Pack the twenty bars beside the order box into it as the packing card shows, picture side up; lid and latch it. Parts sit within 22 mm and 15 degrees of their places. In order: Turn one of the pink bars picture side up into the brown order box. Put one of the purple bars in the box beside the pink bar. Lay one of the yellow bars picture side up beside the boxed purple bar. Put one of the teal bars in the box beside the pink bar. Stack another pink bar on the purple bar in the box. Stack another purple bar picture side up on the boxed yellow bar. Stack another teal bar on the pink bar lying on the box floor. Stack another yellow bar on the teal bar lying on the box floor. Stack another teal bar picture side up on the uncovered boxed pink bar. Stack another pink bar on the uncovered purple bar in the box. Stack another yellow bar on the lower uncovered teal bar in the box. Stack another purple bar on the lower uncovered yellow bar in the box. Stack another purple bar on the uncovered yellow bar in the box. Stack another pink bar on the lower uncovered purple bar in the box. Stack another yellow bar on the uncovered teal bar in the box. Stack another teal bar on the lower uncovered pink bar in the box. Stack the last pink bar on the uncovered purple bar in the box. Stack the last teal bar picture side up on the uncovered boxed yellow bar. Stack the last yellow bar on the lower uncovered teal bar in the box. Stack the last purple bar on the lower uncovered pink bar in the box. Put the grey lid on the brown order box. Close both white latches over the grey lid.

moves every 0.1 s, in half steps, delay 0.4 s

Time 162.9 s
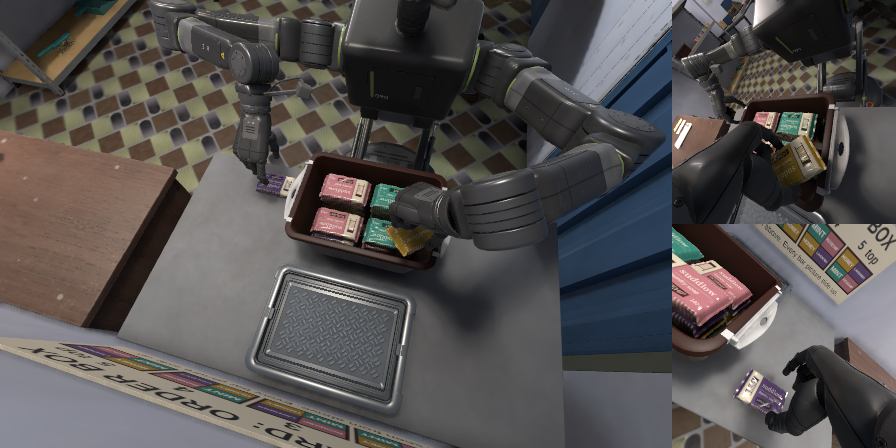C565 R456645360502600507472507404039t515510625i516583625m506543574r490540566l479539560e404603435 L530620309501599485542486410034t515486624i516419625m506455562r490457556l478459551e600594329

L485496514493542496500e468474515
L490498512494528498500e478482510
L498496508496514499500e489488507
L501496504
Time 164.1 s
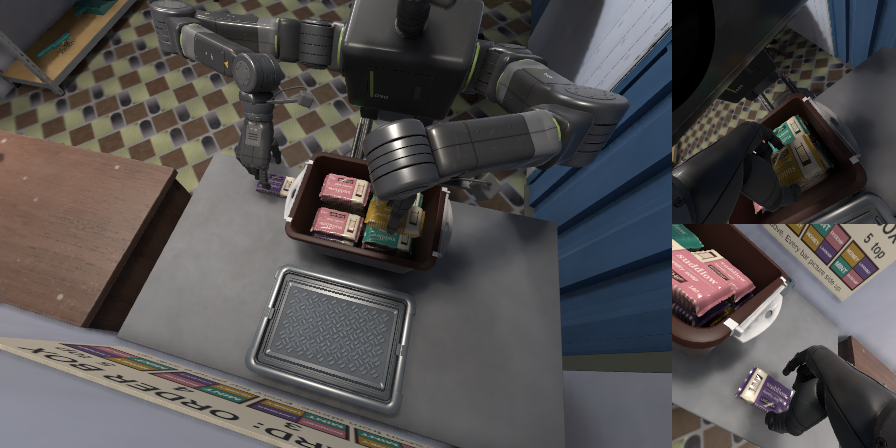C565 R456648360502600507472507404039t515510625i516583625m506543574r490540566l479539560e404605435 L522619315493597475474474407034t515486624i516419625m506455562r490457556l478459551e583584333

hold
hold
R502498501
hold
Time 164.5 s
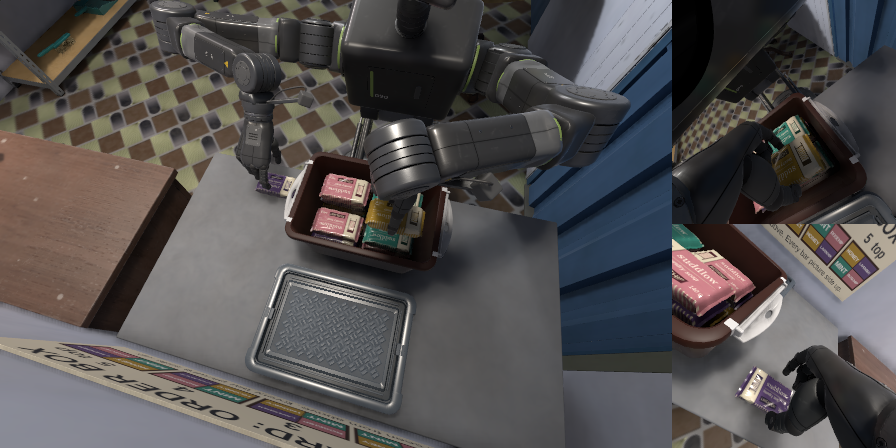C565 R456648360502600507472507404039t515510625i516583625m506543574r490540566l479539560e404605435 L522619315493597475474474407034t516486624i515419626m506455562r490457556l478459551e583584333

hold
R502512501t500496500i500506500 L502516501
R502526501497500501500 L500536500
R502538501 L501552498
R502540501 L500554500
R501536503 L504548501e505518491
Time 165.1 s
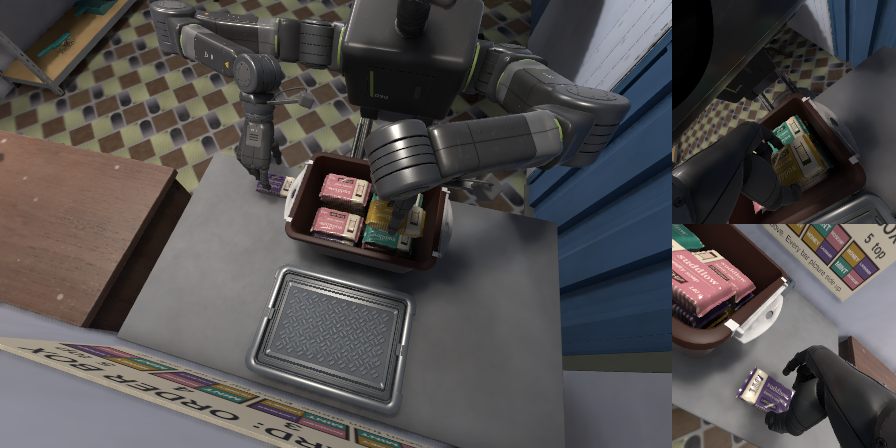C565 R456648360502600507472507404039t515510625i516583625m506543574r490540566l479539560e404605434 L522619315493597475474474407034t516486624i515419626m506455562r490457556l478459551e583584333

R501528503 L503534503
R503514503 L503516503500500500500
hold
hold
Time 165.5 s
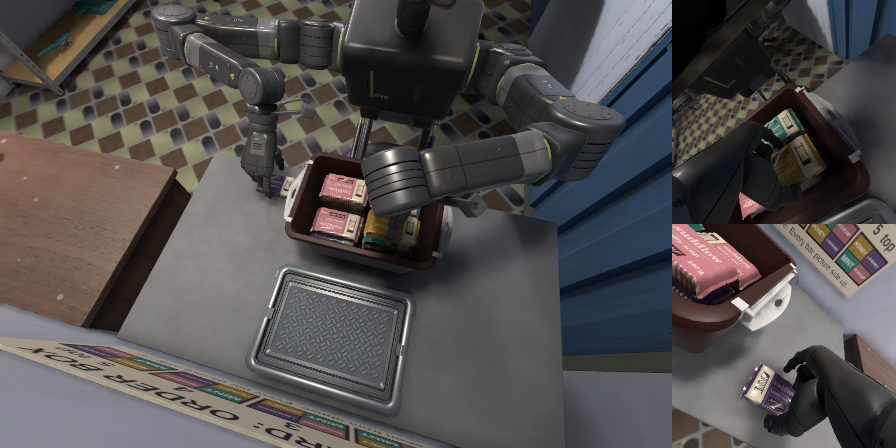C565 R456656359502600506473506404045t515506625i516589625m506543574r490540566l479539560e403607434 L521630315493597475474474407034t516486624i515419626m506455562r490457556l478459551e585589331

L502496501
hold
Rt500505500i500494500 Lt501486498i501514498
R502498501t500511500i500488500 Lt500501500i500501500
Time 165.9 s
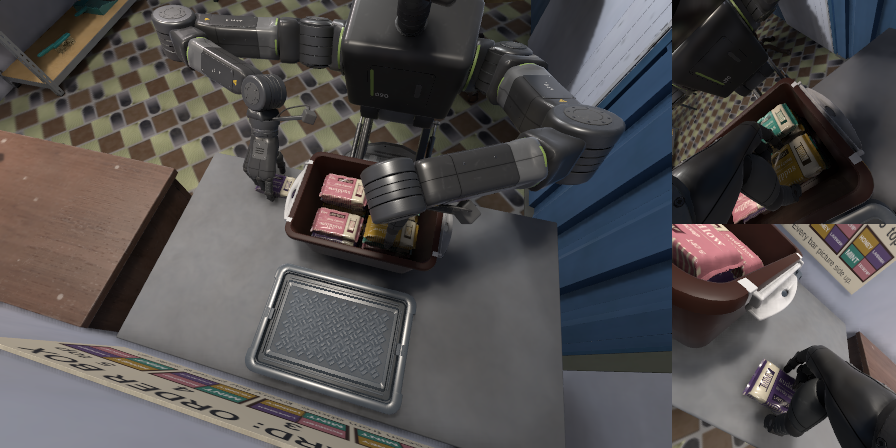C565 R456659360502600506472506404045t515506625i516589625m506543574r490540566l479539560e403608435 L522634315493597475474474407034t516486624i515419626m506455562r490457556l478459551e586591330

R502500501t500511500i500488500 L503494503i500499500
Rt499500500i500499500 Lt500501500i500499500
R501500503t500509499i500491499m500500499r500500498l500500498 L504482501500498500500t500501500i500498500
R501502503t501519497i501481497m500500497r500500497 L503462499t500502500i500498500
R501492503t502525496i502475496r500500497l501500497 L502446488503490503500t500503500i500499500m500501505r500502504l500500503
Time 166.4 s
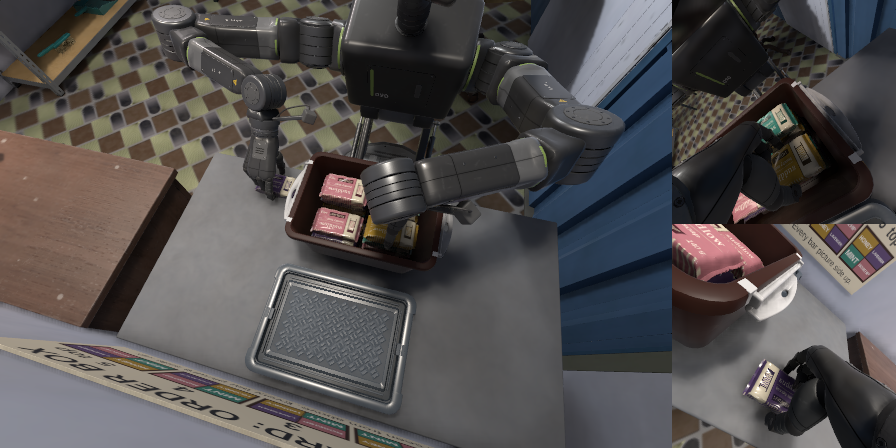C565 R456659360502600505472506404038t515511625i515583625m506543574r490540566l479539560e403608435 L522634315493597475474474407036t516487624i515418625m506455562r490457556l478459551e586591330

R502476501m500500497r500500497 L504442474506478508500t500501500i500501500m500502507r500501503l500501503
R503454499t502527495i503472495m500500497r500500497l501501498 L508454463509468511500m500501508r500502506l501502506
R504434499i503473494m500500497r500500497l501500498e501490496 L510476457510464514500m500500506r500500504l500501504e503502499
R504420501m500500497r500500497l500500498e504476501 L508494456510462514500t499500500m500500505r500500504l500500503e503508497
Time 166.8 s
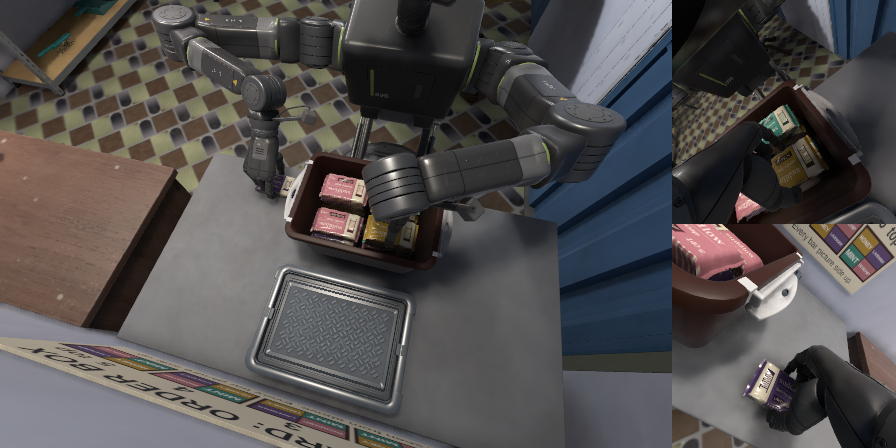C565 R456659360502600505472506404035t515513624i515581625m506543573r490540564l478539558e403608435 L522630315493597475475475407039t516489625i515416626m506455562r490457556l478459551e585590330

R501414503e506468500 L508498454510462514500r500500502l500500502
R502410501m500500497r500501497l500500498e508464496 L508496456510462514500r500500502
R504414501e509464492 L507498458510462514500
R508416496m500500497l500501498 L508500456510462514500r500501502l501500501
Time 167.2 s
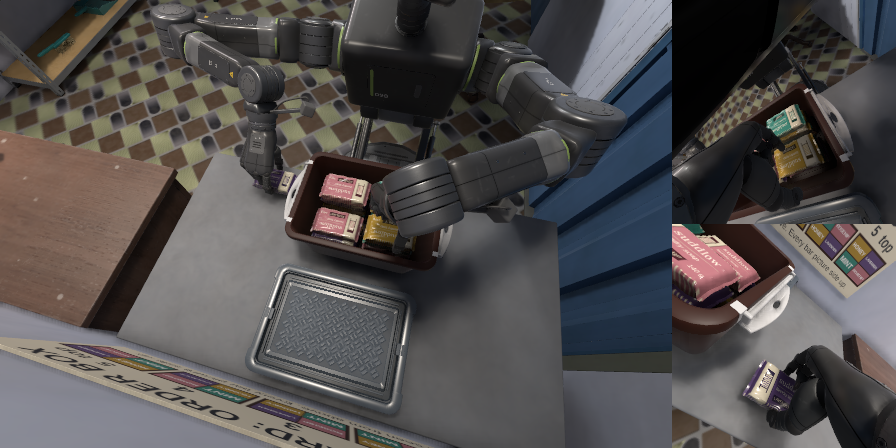C565 R456652359502600505472506404034t515513624i515580625m506543569r490540561l479540555e403607434 L522622308491598480495479402039t516490625i515416626m506456571r490459562l479460556e585588331

R514416488 L508498456510462514500
R526424477m500501498r499501499l500501499 L508498456510464514500
R540438467 L508500456510464514500
R549452457 L508498456510462514500
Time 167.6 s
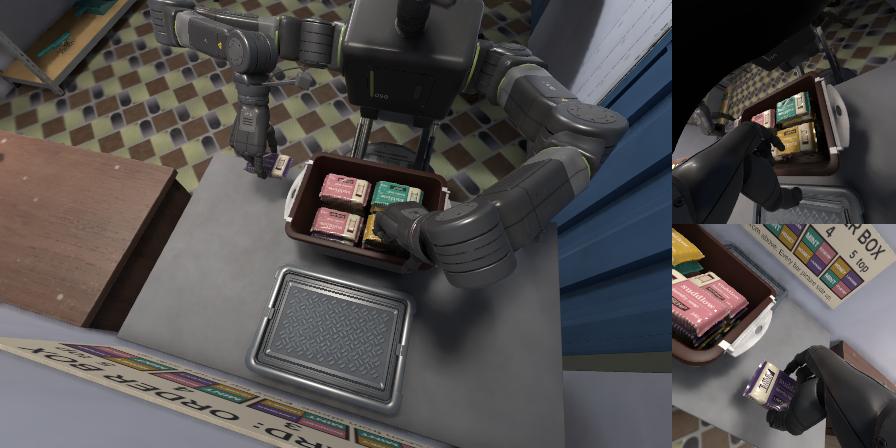C565 R456635360502600505472506404034t515513624i515579625m506544565r490541558l479540553e405600434 L523622299487598485522488403039t515490624i515416626m506457574r490459564l478460558e586591330

R556470449m500501500r500502499l500501499 L508498456510462514500
R562482444e538454432 L507498458510462514500
R562490444e542460434 L509500459511462512500
R564492445e541466436 L510504457510462514500
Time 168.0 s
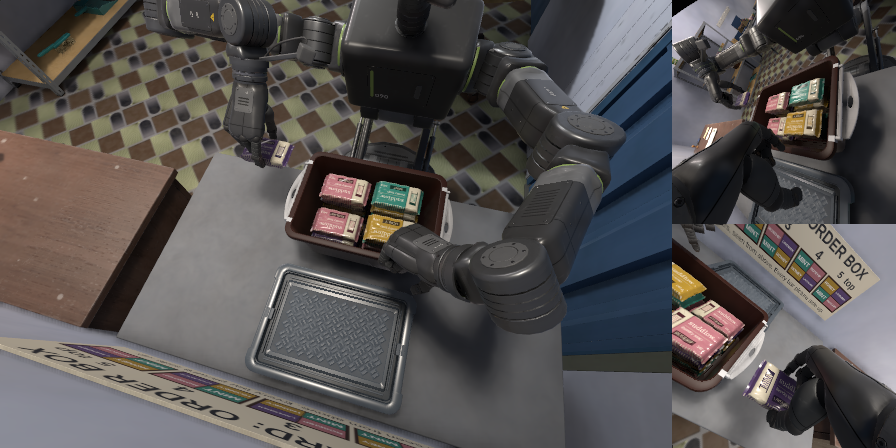C565 R461620355502600506472506404035t515513624i515579625m506544563r490541557l478541552e409591427 L524622290481598488548498412039t515490624i515416626m506457574r490460566l479460559e588594329

R562496444e547472433 L508512456510462514500
R561498446 L506524456510464514500
R562502444 L506542454510462514500
R559504445 L508560450510462514500
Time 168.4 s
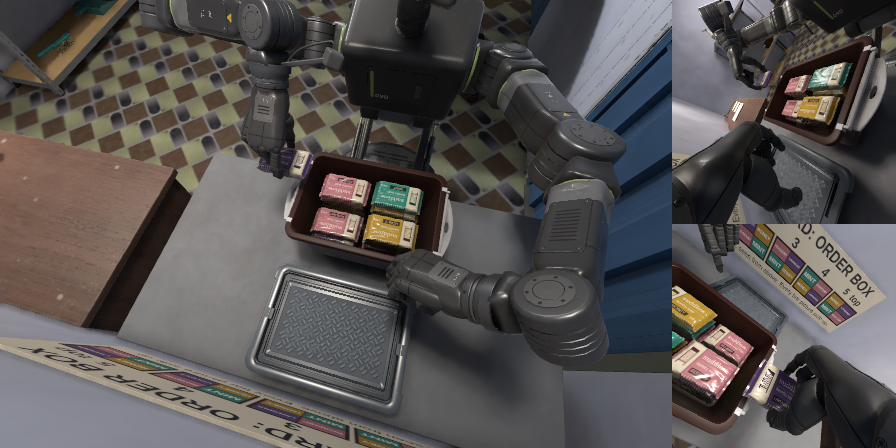C565 R472616344502600506473506404035t515513624i515579625m506545563r490543556l478542551e416581413 L525622281476596490569510428039t515490624i515416626m506457574r490460566l479460559e590597327

R556506449 L508578448511464512500
R547508458 L506582454509468511500
R535508469e533494469 L505572466506476508500
R521504481 L504546480503484505500
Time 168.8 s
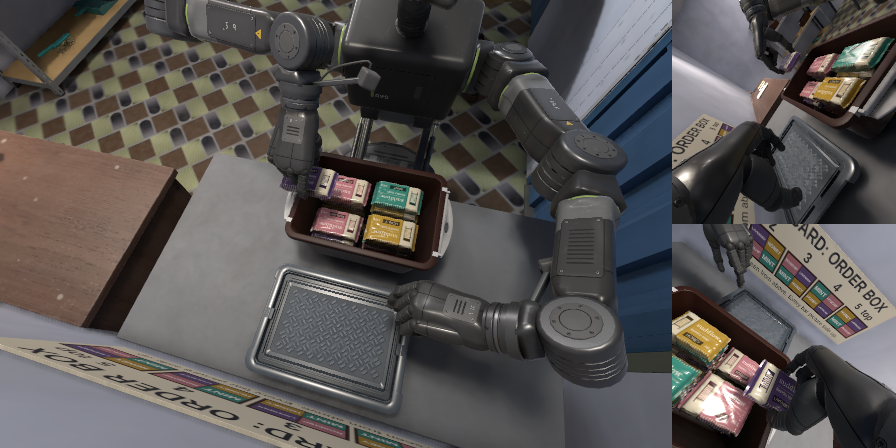C565 R485617332502600506472506404035t515513624i515579625m506545563r490543556l478542551e426576400 L526627271469595490584522450039t515490624i515416626m506457574r490460566l479460559e594603326

R510498495 L502518494
hold
R499498504
L499498504
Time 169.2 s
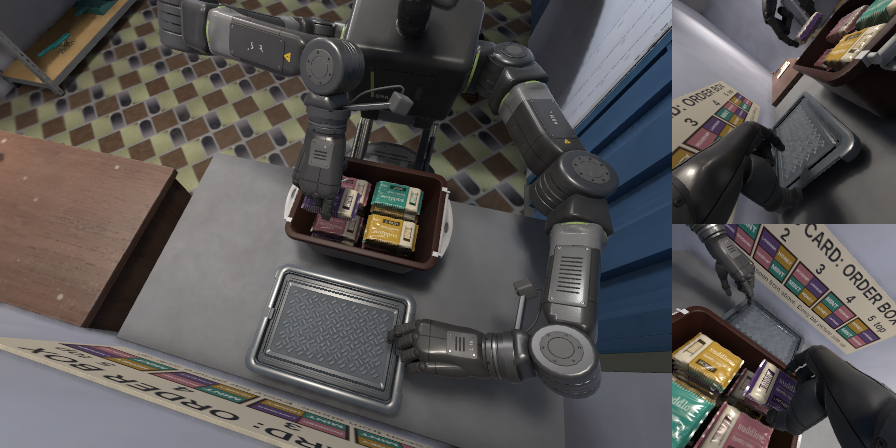C565 R494619323502600506472506404035t515513624i515579625m506545563r490543556l478542551e435575390 L527643261464593490591532471039t515490624i515416626m506457574r490460566l479460559e598613325

hold
hold
L499496504
R499496504 L496496505
